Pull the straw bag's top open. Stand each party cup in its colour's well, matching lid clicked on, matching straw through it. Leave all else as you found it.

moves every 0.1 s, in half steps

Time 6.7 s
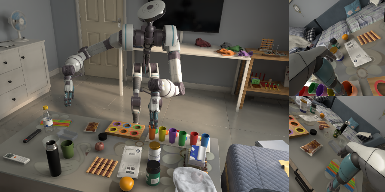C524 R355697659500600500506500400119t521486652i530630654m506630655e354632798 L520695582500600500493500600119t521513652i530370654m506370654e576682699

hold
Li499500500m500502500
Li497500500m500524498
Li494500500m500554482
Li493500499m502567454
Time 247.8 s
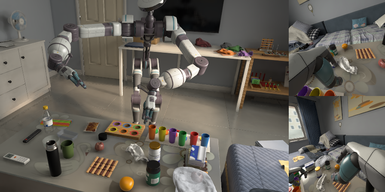C524 R411626566569572499526474407026t521525653i522590654m509554593e357568699 L507690580475596487484509598027t521475653i522409655m509445593e611620676

L511494506501534485500e523460489
L510496508503534486500
L509494505503534486500
L509494505504534484500
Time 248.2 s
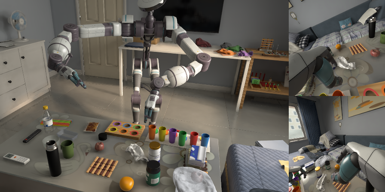C524 R411626566569572499526474407026t521525653i522590654m509554593e357568699 L509689582483598493510508599027t521475653i522409655m509445593e615612673

L508494507504536484500
L508492507503536486500e508452484
L509494510503534486500
L508494507503530486500
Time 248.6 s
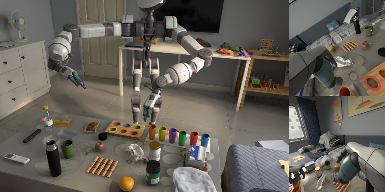C524 R411626566569572499526474407026t521525653i522590654m509554593e357568699 L511688584494600498535504593027t521475653i522409655m509445593e617603670

L506496507502526488500
L503496503501520492500
L503500503502512494500
L502498501501506496500
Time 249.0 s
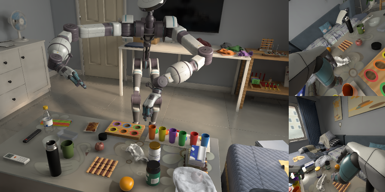C524 R411626566569572499526474407026t521525653i522590654m509554593e357568699 L512687585500600499547501588027t521475653i522409655m509445593e617598669

hold
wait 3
R503500499
R505500498498500499500
R508498496496500499500
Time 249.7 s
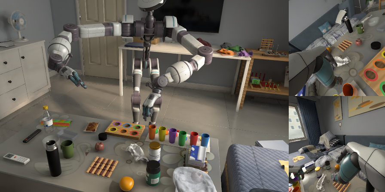C524 R411626566569572499526473407026t521525653i522590654m509554593e357568699 L512687585500600500548500588027t521475653i522409655m509445593e617598668

R509498493495502496500
R512498492495502496500
R514498490493502497500
R517494489491502497500
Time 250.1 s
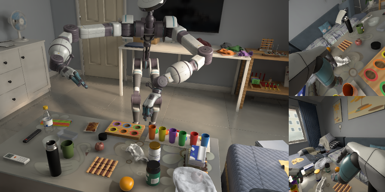C524 R414625564571570495525469408026t521525653i522590654m509554593e357570698 L512687585500600500547500588027t521475653i522409655m509445593e617598668

R517494489491504497500
R519494488491504497500
R520490486489506494500
R520490486488506493500
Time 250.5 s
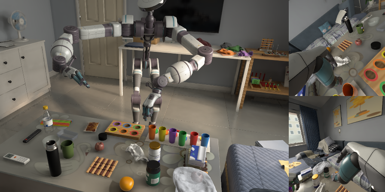C524 R418624561573567488521462410026t521525653i522590654m509554593e357572698 L512687585500600500547500588027t521475653i522409655m509445593e617598668

R518490485487506495500e499528508
R519490484487508495500
R517490483488510493500
R514488484488510493500
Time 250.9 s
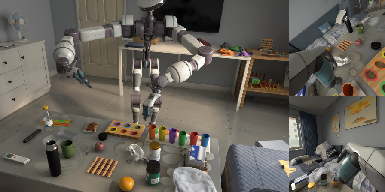C524 R422621557574563478514453413026t521525653i522590654m509554593e357577699 L512687585500600500547500588027t521475653i522409655m509445593e617598668

R512486485487512495500
R509486486487512495500
R506486485487514495500e498538512
R503488486487514495500
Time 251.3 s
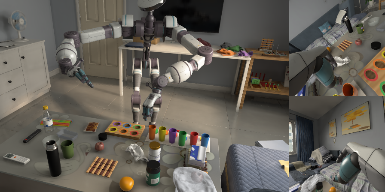C524 R424618554574558465505444417026t521525653i522590654m509554593e357583701 L512687585500600500548500588027t521475653i522409655m509445593e617598668

R499488487489516496500
R493486489491518497500
R488488491491518497500
R484490492493518497500
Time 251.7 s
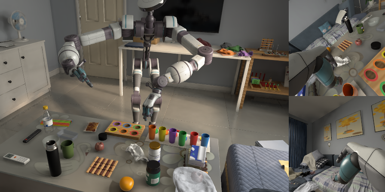C524 R423615551570553453493439421026t521525653i522590654m509554593e356590704 L512687585500600500548500588027t521475653i522409655m509445593e617598668

R479492494494520498500
R475492497496520500500
R472494500497520501500
R467496503498520499500
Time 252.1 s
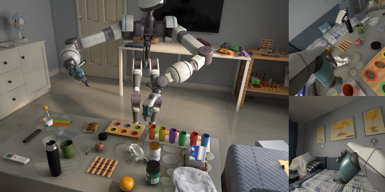C524 R417613550562552442482436425026t521525653i522590654m509554593e356597709 L512687585500600500548500588027t521475653i522409655m509445593e617598668

R464500506500520500500
R460502509503520503500e496530528
R457500512504520506500
R457504518505518504500e496528533
